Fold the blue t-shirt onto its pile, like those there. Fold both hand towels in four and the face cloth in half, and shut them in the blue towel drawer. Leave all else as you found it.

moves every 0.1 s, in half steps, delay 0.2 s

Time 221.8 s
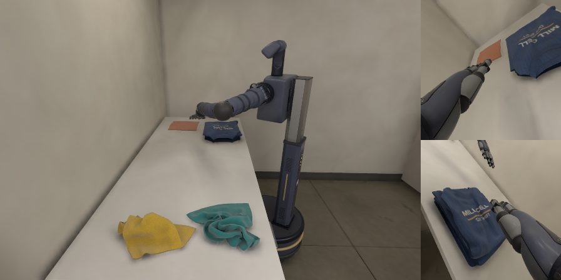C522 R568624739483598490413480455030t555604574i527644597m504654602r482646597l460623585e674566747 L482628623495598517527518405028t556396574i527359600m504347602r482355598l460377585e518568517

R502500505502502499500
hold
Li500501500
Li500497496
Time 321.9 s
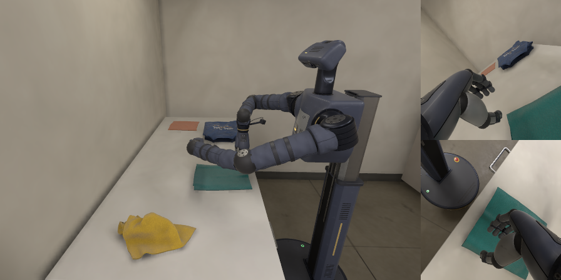C522 R547639547503585552495552415040t515519624i521575625m504574625r488574622l472577609e568583618 L487638549502585552497552415040t515481624i521426625m504425626r487425622l472423609e534600445

R486494461489522508500 L504486408488492496500
R487496466488522510500 L506486410488492496500
R485496465488520510500 L506486412486490496500e509462418
R486494463490520511500 L506486410486490496500e512456421
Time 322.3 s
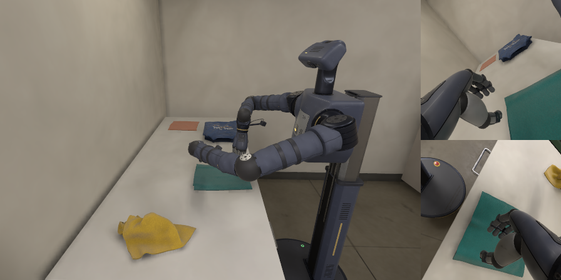C522 R544638538505590544476544413040t515519624i521575625m504574625r488574622l472577609e565585615 L488635527500589545506545411040t515481624i521426625m504425626r487425622l472423609e533593419

R486494461491522509500 L504486410489492494500e515458429
R486494461489522508500 L504486410489492494500
R485496463488522510500 L504486410488490496500
R487496466488520510500 L506486412488490496500
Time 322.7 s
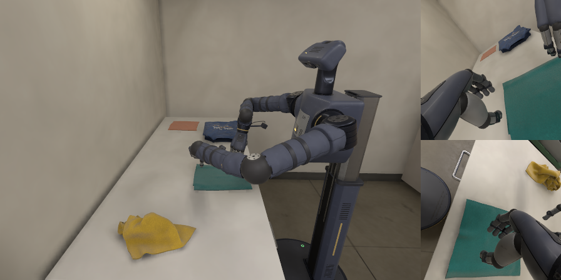C522 R541637530505593536460535415040t515519624i521575625m504574625r488574622l472577609e561588611 L489633508500593537514536408040t515481624i521426625m504425626r487425622l472423609e537584403

R487494464489520508500 L506486412488492496500e527466445
R486494463491522509500 L504488410486492496500
R485496463490522511500 L504486410486490496500
R485496463488522510500 L504486410489490494500
